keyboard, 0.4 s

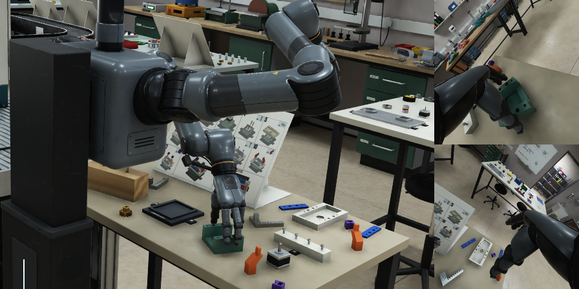R 277 348 1708, 0 100 0, 69 0 72, 96, tips 17 -13 122, 29 106 123, 6 107 125, -18 107 121. L 70 690 1525, 1 100 0, -37 0 93, 96, tips 17 13 122, 29 -106 123, 6 -107 125, -13 -40 67. Base. Camera 734, 2 29 96, 100 -8 0

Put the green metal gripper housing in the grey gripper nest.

L> f1 x1 thumb 0 -5 1 index 0 4 1 middle 0 5 0
